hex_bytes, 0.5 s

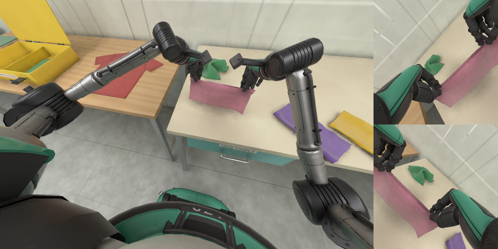R 207 318 376, 1 99 15, 13 -15 98, 0, tips 16 36 125, 23 52 126, 5 52 126, -13 47 121, -27 49 109. L 31 322 441, 8 99 12, -56 14 -82, 0, tips 15 -38 125, 21 -51 126, 5 -54 125, -12 -47 122, -27 -49 109. Base. Head 14 49. Camera 1266, -3 83 55, 100 3 0

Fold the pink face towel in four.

4DB8747357007A19FFFFF800800800800800800800800800800800800800800800A6C4A97929008649F2FFF800800800800800800800800800800800800800800800800800800800800
